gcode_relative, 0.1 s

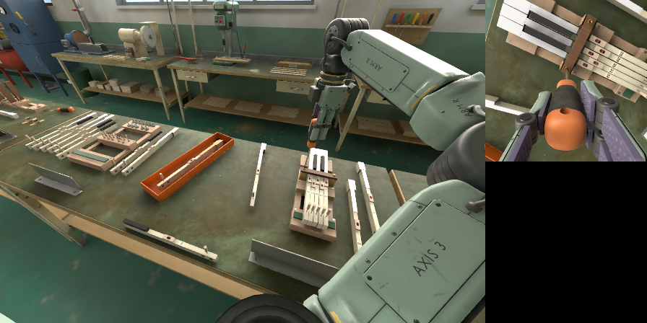R 776 -21 241, 0 0 -100, -90 -44 0, 31. Base. Camera 235 29 538, 71 26 -66, 34 -94 0

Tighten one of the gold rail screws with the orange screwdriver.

G91 G1 X0.6 Y-0.7 Z0.0 A0.1 B0.0 C-12.8 S21.4
